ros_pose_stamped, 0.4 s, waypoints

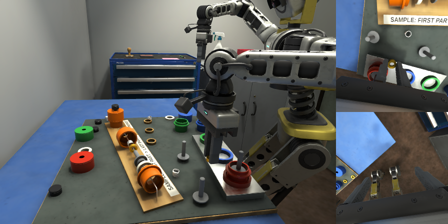R 391 -157 1045, 0 0 -100, 0 -100 0, 110. L 247 495 902, 0 0 -100, 50 -86 0, 20. Base. Camera 218 941 1170, 28 -89 -35, -95 -30 3
right_pose: {position: {x: 0.3914, y: -0.1571, z: 1.0445}, orientation: {x: -1.000, y: 0.001, z: 0.000, w: 0.000}}
right_gripper: {position: 0.1100}
left_pose: {position: {x: 0.2469, y: 0.4945, z: 0.9024}, orientation: {x: -0.965, y: -0.261, z: -0.002, w: 0.000}}
left_gripper: {position: 0.0204}
base: {forward: 0.0000, left: 0.0000, turn_left: 0.000}

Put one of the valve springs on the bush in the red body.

right_pose: {position: {x: 0.3913, y: -0.1571, z: 1.0446}, orientation: {x: -1.000, y: 0.001, z: 0.000, w: 0.000}}
left_pose: {position: {x: 0.2056, y: 0.4957, z: 0.9570}, orientation: {x: -0.965, y: -0.261, z: -0.001, w: 0.000}}
left_gripper: {position: 0.0146}
